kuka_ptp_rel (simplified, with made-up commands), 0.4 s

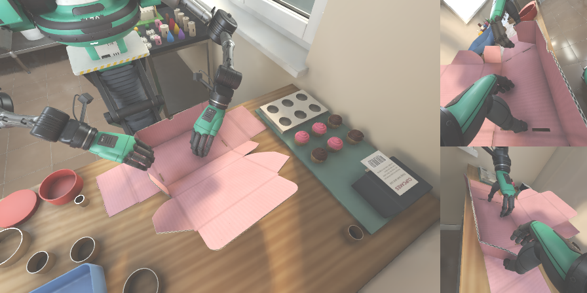R joints 33 35 -38 104 63 -59 -13, 484 -44 901, 2 23 -97, 60 78 19, 46, tips 15 15 124, 21 76 125, 4 77 125, -13 77 122, -28 79 109. L joints 41 45 -43 93 78 -63 -40, 503 160 866, 2 -1 -100, -40 91 -2, 86, tips 15 4 124, 21 -97 126, 4 -97 125, -13 -97 122, -27 -97 106. Torso joints 294. Base. Camera 883 3 1397, -51 29 -81, 50 87 0

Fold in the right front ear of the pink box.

R: PTP_REL {A1 8.38, A2 -7.74, A3 -7.10, A4 -5.88, A5 -0.29, A6 -6.79, A7 -7.20}
R: GRIP(43.0)
R: SET_thumb({thumb_x 0.3, thumb_y 2.1, thumb_z 0.1})
L: PTP_REL {A1 0.01, A2 0.00, A3 -0.02, A4 0.05, A5 -0.05, A6 -0.01, A7 0.07}
L: GRIP(84.0)
L: SET_thumb({thumb_x 0.1, thumb_y -0.9, thumb_z -0.3})
